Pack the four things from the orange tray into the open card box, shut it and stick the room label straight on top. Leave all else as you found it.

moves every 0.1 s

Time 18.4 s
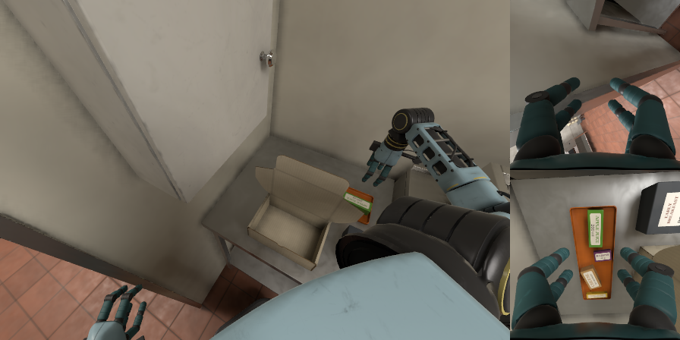C550 R605634357500600500448500415069t519457631i519543631m481543631r481457631e607583281 L420650265495558582503582442040t519528631i519472631m481472631r481528631e391572168 E469550

R501511498i500499500m500499500r500501500
R503523497t500505500i500492500m500492500r500508500
R504536495t500501500i500499500m500499500r500501500
R505543494t500507499i500490499m500490499r500510499
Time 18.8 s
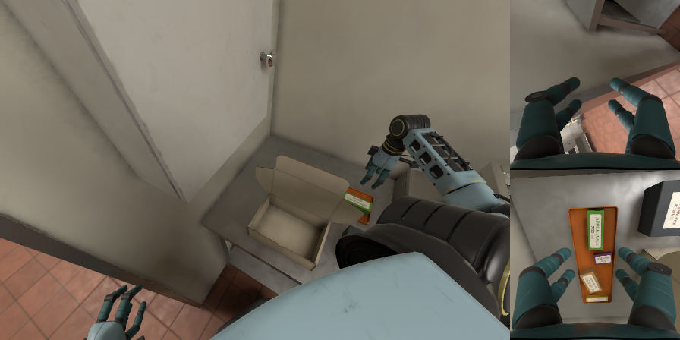C550 R606640357500600500447500415063t519460631i519539631m481539631r481461631e606584280 L420650265495558582503582442040t519528631i519472631m481472631r481528631e391572168 E469550

R506547494t500499500i500502500m500502500r500498500
R506547494
R506543495i500505500
R505536495
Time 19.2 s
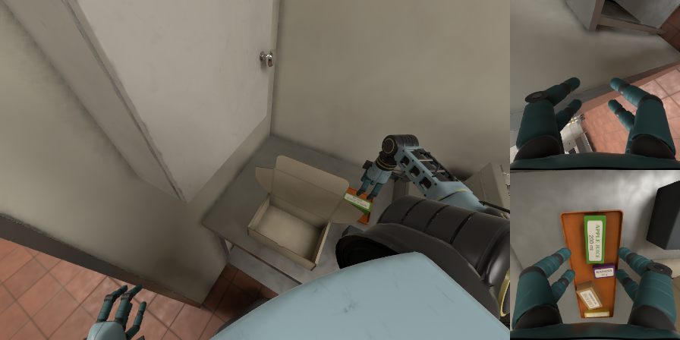C550 R608657355500600499448499415064t519459631i519540631m481540631r481460631e604588280 L420650265495558582503582442040t519528631i519472631m481472631r481528631e391572168 E469550

R503522497
R501510498
hold
hold
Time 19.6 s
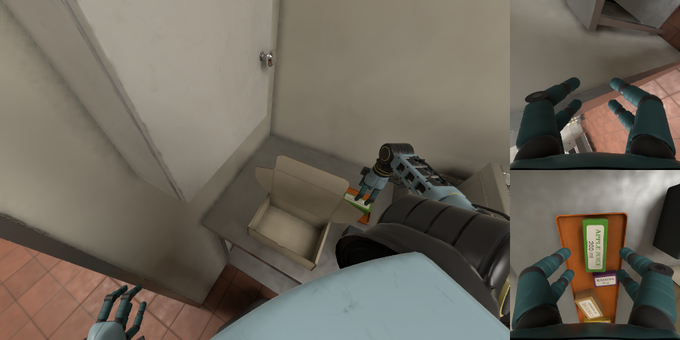C550 R609663354500600500448500415066t519459631i519541631m481540631r481460631e603589281 L420650265495558582503582442040t519528631i519472631m481472631r481528631e391572168 E469550

hold
hold
R499509499
R499519499
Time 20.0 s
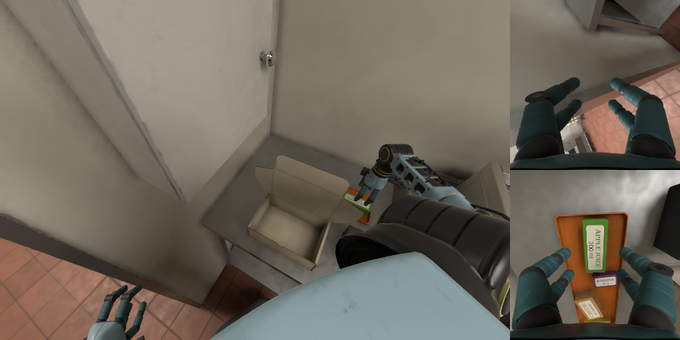C550 R609664354500600500448500415066t519459631i519541631m481540631r481460631e603589281 L420650265495558582503582442040t519528631i519472631m481472631r481528631e391572168 E469550

R499531498
R500536499
R500535498
R500529499
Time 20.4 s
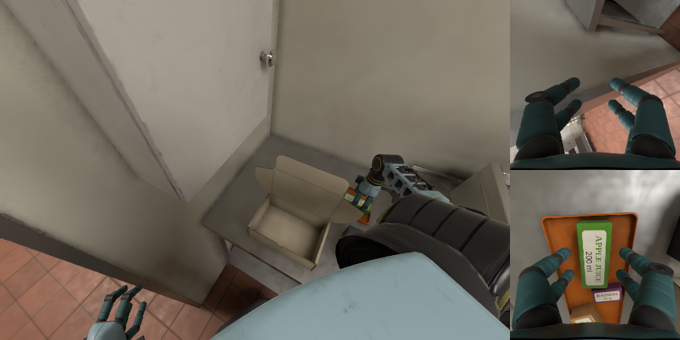C550 R609676354500600499447499415066t519459631i519541631m481541631r481459631e599593283 L420650265495558581503582442040t519528631i519472631m481472631r481528631e391572168 E469550

R500521499
R499515499
R499508499
hold
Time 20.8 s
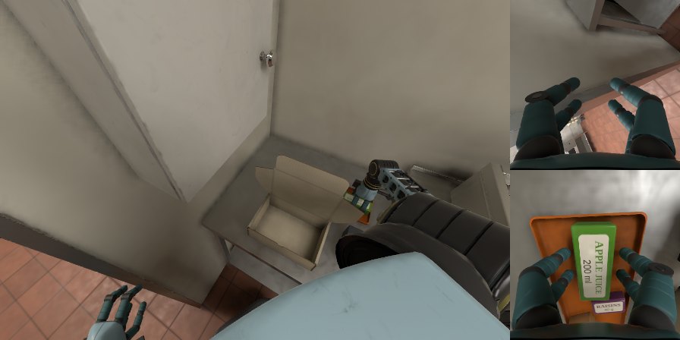C550 R608681354500600500447500415066t519459631i519541631m481541631r481460631e597595285 L420650265495558582503582442040t519528631i519472631m481472631r481528631e391572168 E469550

R500500499
Rt500505500i500495500m500495500r500504500
hold
Rt500505500i500495500r500504500
Rt500505500i500495500m500495500r500505500
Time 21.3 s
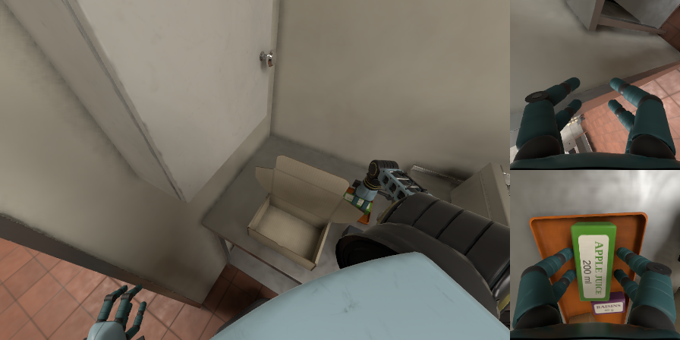C550 R609681354500600500447500415058t519463631i519537631m481537631r481463631e597595285 L420650265495558582503582442040t519528631i519472631m481472631r481528631e391572168 E469550

Rt500505500i500495500m500495500r500505500
Rt500505500i500495500m500495500r500505500
Rt500505500i500495500m500495500r500505500
Rt500501500i500495500m500495500r500505500
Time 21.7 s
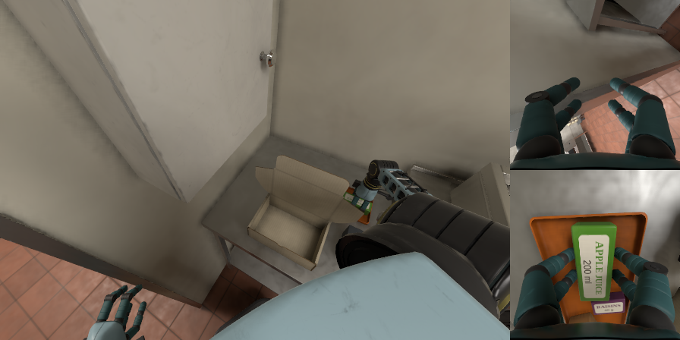C550 R609681354500600500447500415047t519469631i519532631m481532631r481468631e597595285 L420650265495558582503582442040t519528631i519472631m481472631r481528631e391572168 E469550

Ri500495500m500494500r500506500
Rt500503499i500497499m500496499r500504499
Rt500509498i500490498m500489497r500511497
Rt500514497i500482496m500482495r500519495
Rt500514497i500480495m500479494r500521494
Ri500480494
hold
hold
Ri500480495
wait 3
R499488500
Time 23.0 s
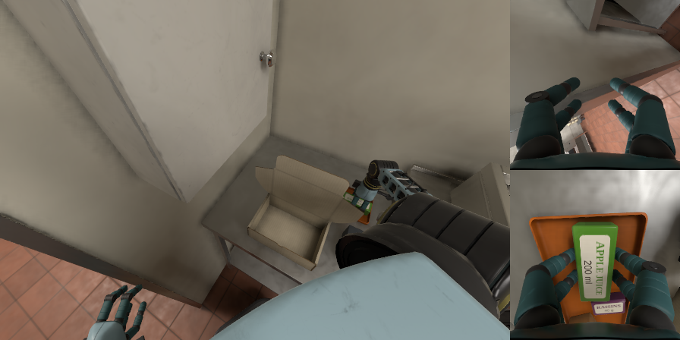C550 R609682354500600500447500415042t519471631i519529631m481529631r481470631e597595285 L420650265495558582503582442040t519528631i519472631m481472631r481528631e391572168 E469550

R499476499
R500464495500501500500
R501458488500503500500
R502460472500509500500
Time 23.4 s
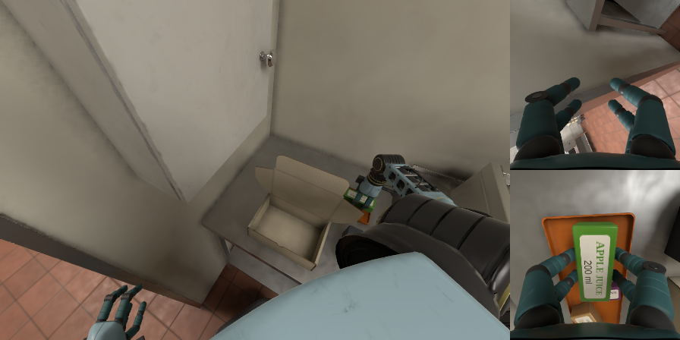C550 R608672353500600500446500416042t519471631i519529631m481529631r481470631e601592280 L420650265495558581503582442040t519528631i519472631m481472631r481528631e391572168 E469550

R504465455500516501500
R504471441499521501500
R502475435499524500500e499500433
R495480435499524500500e484512433
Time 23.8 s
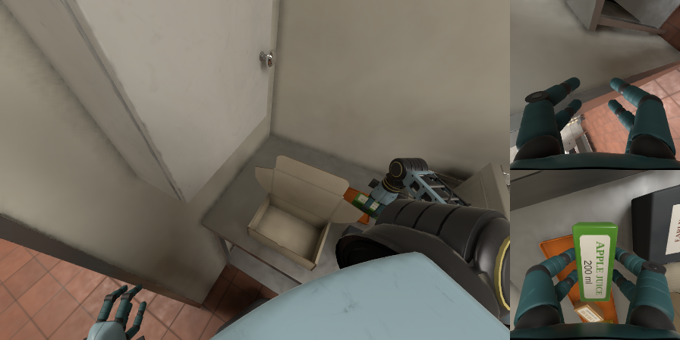C550 R609661336500600501430500429042t519471631i519529631m481529631r481471631e605589261 L420650266495558582503582442040t519528631i519472631m481472631r481528631e391572168 E469550

R488486436499524500500e469522435
R480491438499524500500e462520438
R475495440499525500500e456517442
R469498442499525501500e451513446
